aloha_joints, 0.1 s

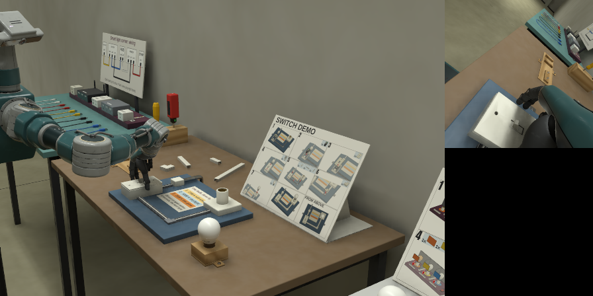R joints 74 77 -80 117 115 -64 -61, 398 -207 41, 2 -1 -100, -3 100 -1, 84, tips 15 -3 124, 24 96 125, 6 97 125, -10 41 61, -22 40 55. Torso joints 625. Base. Camera -221 -1760 688, 49 81 -31, 85 -52 -1
[1.283, 1.351, -1.402, 2.037, 2.000, -1.123, -1.061, 0.88, 0.015, -0.003, 0.124, 0.024, 0.096, 0.125, 0.006, 0.097, 0.125, -0.010, 0.041, 0.061, -0.022, 0.040, 0.055, 0.625, 0.000, 0.000, 0.000]

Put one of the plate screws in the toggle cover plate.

[1.283, 1.350, -1.401, 2.037, 2.000, -1.123, -1.061, 0.88, 0.015, -0.003, 0.124, 0.024, 0.096, 0.125, 0.006, 0.097, 0.125, -0.010, 0.040, 0.065, -0.022, 0.040, 0.058, 0.625, 0.000, 0.000, 0.000]
